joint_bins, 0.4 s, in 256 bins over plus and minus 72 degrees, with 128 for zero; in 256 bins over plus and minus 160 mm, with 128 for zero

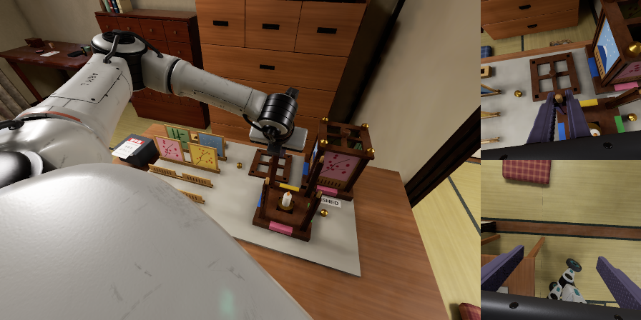R joints 154 58 -138 56 -71 115 -126, 400 -570 501, 0 0 -100, -91 -41 0, 128. L joints 97 56 -109 117 -126 78 96, 524 311 207, 49 25 -84, 47 -88 0, 17. Torso joints 391. Base. Head 46 45. Camera 126 59 623, 49 52 -70, 73 -69 0

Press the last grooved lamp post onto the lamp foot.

128 128 128 128 128 128 128 255 126 127 124 127 124 124 130 1 129 128 128 128 128 128
